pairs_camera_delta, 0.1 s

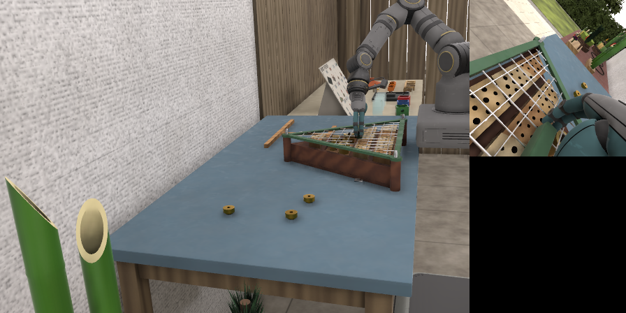R 384 -82 1517, 8 96 28, -34 29 -89, 62, tips 12 2 105, 20 76 105, 6 76 105. Base. Camera 491, -8 -96 -28

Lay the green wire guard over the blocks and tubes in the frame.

position x=-3 y=-15 z=-8 rotation rx=+0.0 ry=+0.2 rz=+0.1 grip=+2 thumb thumb_x=+0 thumb_y=-1 thumb_z=+0 index index_x=+0 index_y=+2 index_z=+0 middle middle_x=+0 middle_y=+2 middle_z=+0 | base forward=+0 left=+0 turn_left=+0.0
